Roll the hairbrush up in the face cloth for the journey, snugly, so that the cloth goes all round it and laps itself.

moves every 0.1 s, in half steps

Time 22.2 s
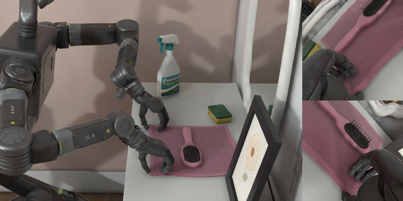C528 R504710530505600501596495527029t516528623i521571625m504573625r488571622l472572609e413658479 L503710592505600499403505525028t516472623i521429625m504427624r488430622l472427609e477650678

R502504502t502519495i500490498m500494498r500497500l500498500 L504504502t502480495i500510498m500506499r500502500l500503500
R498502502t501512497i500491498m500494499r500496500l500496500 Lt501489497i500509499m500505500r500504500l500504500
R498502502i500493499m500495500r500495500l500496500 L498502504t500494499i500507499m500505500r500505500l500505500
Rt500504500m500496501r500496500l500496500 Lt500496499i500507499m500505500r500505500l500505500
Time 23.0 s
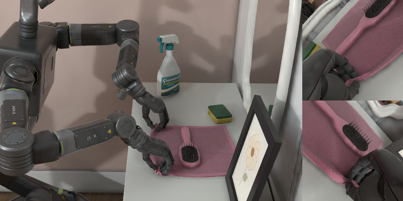C528 R505711531506600502596494527004t517543620i521561624m504562624r488562622l472564609e414659479 L504711592506600499403506525003t517456620i521439624m504437624r488438622l472436609e477650678

R498506500i500493499m500496500r500498500l500497500 L498506502t500493498
R498506500t500507497i500493498r500498500 Li500508498
R498506500t500508497i500493498m500496499r500498500l501498500 Li500508498m500503500r500501500l500501500
Rt500509497i500492498r500498500l501498500 Lm500504500r500502500l500501500
Lt500492497i500509497l500502500
Rm500496499r500499500l500499500 Lm500504499
Rt500510497i499492498r500498500l500499500 L498506504
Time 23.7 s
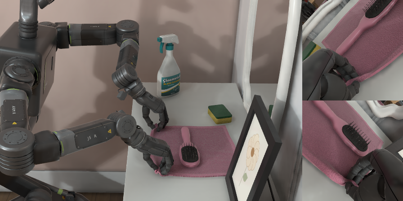C528 R505710531506600502596494527002t517543621i521560624m504560624r488558622l473560609e414659479 L504710592506600498403506525002t517456620i521439624m504439624r488442622l472440609e477650678

R492506501500500504500m500496499 L494504504500500504500t500491497r500501500
R472498504499500510500t500510496i499491497m500495499l500499500 L473496508501500508500i499510497m500504499
R448490508499500514500t500511496i500490497r500499500l500498500 L447488512501500514500
R427478514499500518500r500499500 L425476518500500520500l500501500
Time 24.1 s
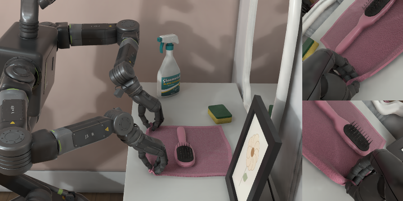C528 R499710532500600502596500527001t517543622i521560625m504559625r488556622l473558609e413658479 L498709593500600499403500525002t517456621i520439625m504440624r488443622l472440609e477650679

R415470515500500522500i500489497r500499500 L415468521500500522500t500490496i500511497m500504499r500501500e497480518
R411464517498500524500t500512495m501495498r500498500l500499500 L411462521500500524500e497476516
R423462516498500524500l500499500 L424460522500500524500i500511497m500504499r500501500l501501500
R471452510499500518500i499489496m500495498 L475452516499500518500i500512496r500502500l501502500
